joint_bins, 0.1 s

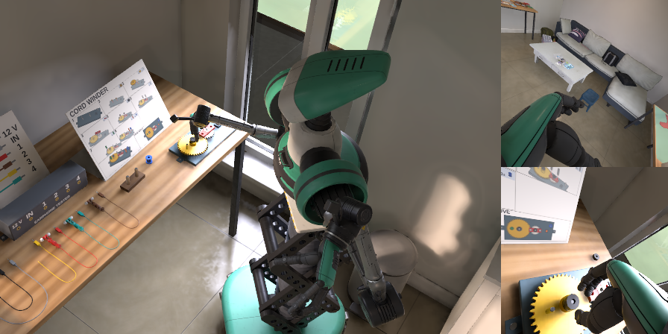R joints -13 16 24 110 -15 -90 71, 301 -519 73, 0 -1 -100, -2 -100 1, 26, tips 10 24 124, 23 66 125, 6 64 123, -10 42 57, -22 41 52. L joints -27 54 102 144 66 -115 107, 222 503 569, 85 -1 -53, 8 -98 15, 96, tips 15 12 123, 21 -106 124, 4 -106 125, -13 -107 122, -28 -104 102. Torso joints 341. Base. Camera 496 1120 1613, -18 -67 -72, -98 18 8

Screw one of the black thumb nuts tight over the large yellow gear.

110 138 133 132 154 155 101 76 128 128 128 128 128 128 128 129 129 129 126 130 129 126 129 128 127 128 128 128 128 128 255 128 128 128 128 128 128 128 128 128 128 128 128 128 128 128 128 128 128 128
